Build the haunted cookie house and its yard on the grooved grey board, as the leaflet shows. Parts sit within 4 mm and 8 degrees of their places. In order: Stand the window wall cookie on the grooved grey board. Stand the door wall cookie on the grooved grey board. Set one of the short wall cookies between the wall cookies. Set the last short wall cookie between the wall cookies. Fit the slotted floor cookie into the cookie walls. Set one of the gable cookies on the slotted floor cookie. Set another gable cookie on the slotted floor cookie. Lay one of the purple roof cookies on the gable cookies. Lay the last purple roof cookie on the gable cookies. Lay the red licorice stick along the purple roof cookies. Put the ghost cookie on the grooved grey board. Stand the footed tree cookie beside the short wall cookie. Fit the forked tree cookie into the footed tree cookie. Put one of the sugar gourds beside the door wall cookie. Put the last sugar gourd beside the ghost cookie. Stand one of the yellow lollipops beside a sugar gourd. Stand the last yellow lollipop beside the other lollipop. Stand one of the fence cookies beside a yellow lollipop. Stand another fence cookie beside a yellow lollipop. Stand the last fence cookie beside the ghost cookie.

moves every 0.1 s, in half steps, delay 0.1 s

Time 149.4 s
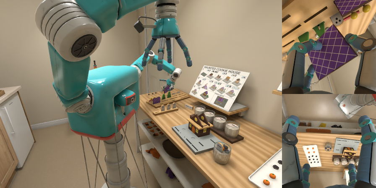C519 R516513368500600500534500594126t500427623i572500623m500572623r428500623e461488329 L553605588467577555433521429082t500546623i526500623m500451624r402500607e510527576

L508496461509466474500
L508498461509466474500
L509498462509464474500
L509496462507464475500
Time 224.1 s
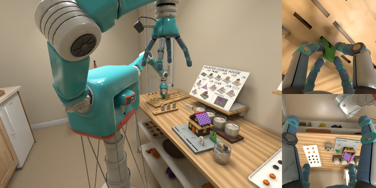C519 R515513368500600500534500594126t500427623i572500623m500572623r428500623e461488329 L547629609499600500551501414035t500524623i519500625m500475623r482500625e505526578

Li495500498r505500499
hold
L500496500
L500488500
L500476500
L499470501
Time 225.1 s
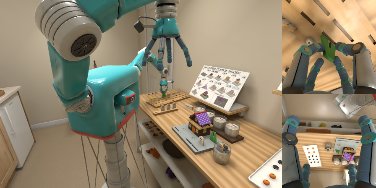C519 R515513368500600500534500594126t500427623i572500623m500572623r428500623e461488329 L548616609499600500551501414035t500524623i519500625m500475623r482500625e501518577

L502394496e462456491
L521402481
L543418464500502500500
L564450445500504500500
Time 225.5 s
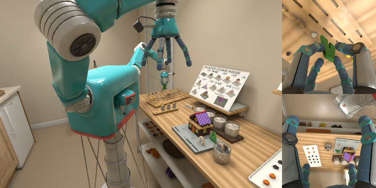C519 R515513368500600500534500594126t500427623i572500623m500572623r428500623e461488329 L552596605499600500551500414035t500524623i519500625m500475623r482500625e495510575

L577478433499504501500
L585496430
L585500430500502500500
L582498427500504500500
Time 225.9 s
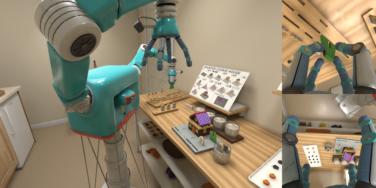C519 R515513368500600500535500594126t500427623i572500623m500572623r428500623e460488329 L570594590498600500548501413035t500524623i519500625m500475623r482500625e503518576

L579496426499504499500
L578498422499504499500
L575498419
L571498417500504500500
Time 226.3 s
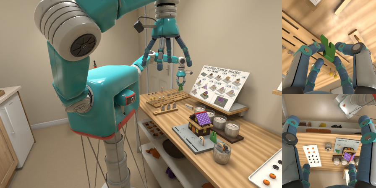C519 R515513368500600500535500594126t500427623i572500623m500572623r428500623e460488329 L587594574499600500546500411035t500524623i519500625m500475623r482500625e516531574

L567498413
L562498410500504500500
L556498407499504499500
L551498404500504497500
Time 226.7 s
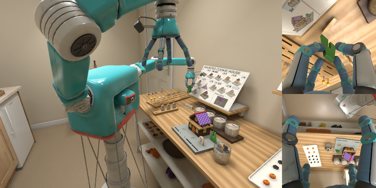C519 R516513368500600500535500594126t500427623i572500623m500572623r428500623e460488329 L601594554499600500543500410035t500524623i519500625m500475623r482500625e530540566

L546498402501504499500
L539496400500504500500
L534498394499504499500
L527498392499506499500
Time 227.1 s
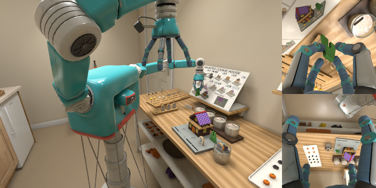C519 R516513368500600500535500594126t500427623i572500623m500572623r428500623e460488329 L610594532499600500540500409035t500524623i519500625m500475623r482500625e542545554

L521498392500506500500
L514496393500504500500
L507496391500504500500
L500496390
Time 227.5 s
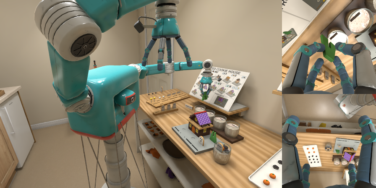C519 R516513368500600500535500594126t500427623i572500623m500572623r428500623e460488329 L614594509499600500537500407035t500524623i519500625m500475623r482500625e550547541

L496498391499504499500
L490498390499504499500
L485498390500504500500
L478496391500504500500
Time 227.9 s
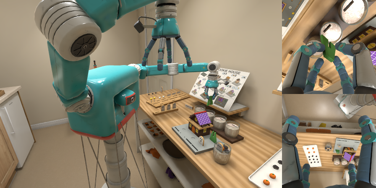C519 R516513368500600500534500594126t500427623i572500623m500572623r428500623e461488329 L613594485500600500534500406035t500524623i519500625m500475623r482500625e555548528

L473496392500504500500
L470496395500504500500
L467498395499504501500
L465496395497504500500
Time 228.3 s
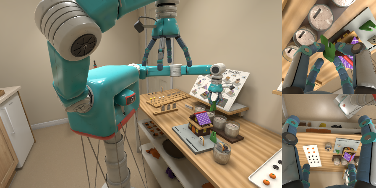C519 R516513368500600500534500594126t500427623i572500623m500572623r428500623e461488329 L607594462500600500531500405035t500524623i519500625m500475623r482500625e558548514

L462498397499504499500
L460500396500504500500
L462508400
L469536420500502500500
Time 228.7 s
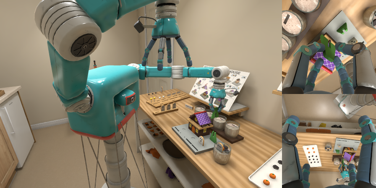C519 R516513368500600500534500594126t500427623i572500623m500572623r428500623e461488329 L599595439500600500529500404035t500524623i519500625m500475623r482500625e557549498

L479562446
L489564472
L496546493
L499522501
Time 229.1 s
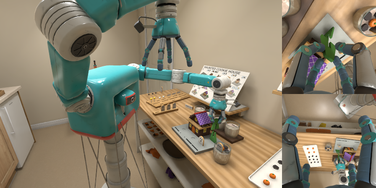C519 R516513367500600500534500594126t500427623i572500623m500572623r428500623e461488329 L596607432500600500528500404035t500524623i519500625m500475623r482500625e556554492

L499506501
hold
hold
hold
hold
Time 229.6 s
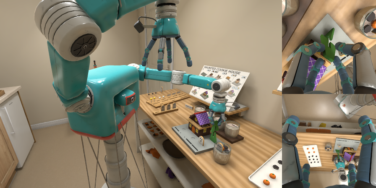C519 R516513368500600500534500594126t500427623i572500623m500572623r428500623e460488329 L596608432500600500528500404035t500524623i519500625m500475623r482500625e556555492

L499494501
L497494503
hold
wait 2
L499504499
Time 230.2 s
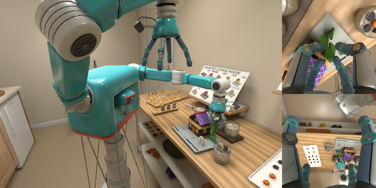C519 R516513368500600500535500594126t500427623i572500623m500572623r428500623e460488329 L596608432500600500528500404035t500524623i519500625m500475623r482500625e556555492

L499510499
L497510500
L497508500
hold
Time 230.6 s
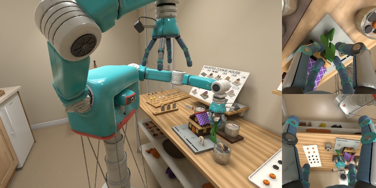C519 R516513368500600500534500594126t500427623i572500623m500572623r428500623e460488329 L596610432500600500528500404035t500524623i519500625m500475623r482500625e556556492

hold
hold
L500510500
L500522500501500501500
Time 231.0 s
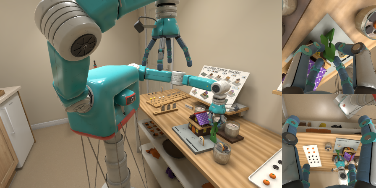C519 R516513368500600500534500594126t500427623i572500623m500572623r428500623e460488329 L596611432500600500528500404035t500524623i519500625m500475623r482500625e556557492

L497528500
L500522500
L499512501
hold
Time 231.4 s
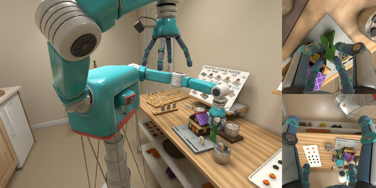C519 R516513368500600500534500594126t500427623i572500623m500572623r428500623e460488329 L596617432499600501528501404035t500524623i519500625m500475623r482500625e555559490

hold
hold
L500502500
L499506501
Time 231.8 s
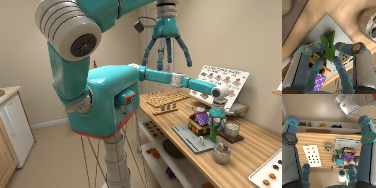C519 R516513368500600500534500594126t500427623i572500623m500572623r428500623e460488329 L596617431499600500528501404035t500524623i519500625m500475623r482500625e555559490

L497508500
L499506501
L499506501
hold
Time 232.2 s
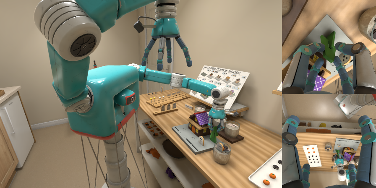C519 R515513368500600500534500594126t500427623i572500623m500572623r428500623e460488329 L596618431499600500528500404035t500524623i519500624m500475623r482500625e555560490

L497504500500500503500i496500499r504500499
hold
hold
L499492501
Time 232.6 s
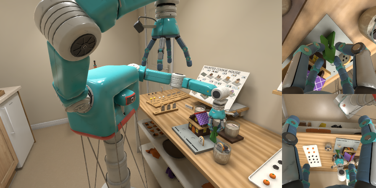C519 R515513368500600500534500594126t500427623i572500623m500572623r428500623e460488329 L596619431498600500528501404035t500524623i520500625m500475623r481500625e555560490

L499484501
L499484501
hold
hold
